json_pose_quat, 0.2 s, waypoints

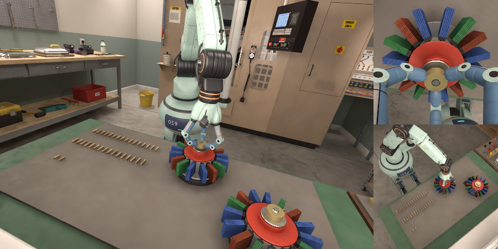R 418 226 912, -1 0 -100, -35 -94 0, 31, tips 0 -23 132, 21 11 132, -20 12 132. Base. Camera 939 325 1208, -88 -26 -40, -33 94 11
{"arm": {"position": [0.418, 0.226, 0.912], "rotation": [0.001, 0.984, -0.180, -0.003], "gripper": 0.031, "thumb": [0.000, -0.023, 0.132], "index": [0.021, 0.011, 0.132], "middle": [-0.020, 0.012, 0.132]}, "base": [0.000, 0.000, 0.000]}

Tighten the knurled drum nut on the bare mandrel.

{"arm": {"position": [0.418, 0.226, 0.911], "rotation": [0.000, 0.984, -0.179, -0.003], "gripper": 0.038, "thumb": [0.000, -0.027, 0.131], "index": [0.024, 0.013, 0.132], "middle": [-0.023, 0.013, 0.132]}}
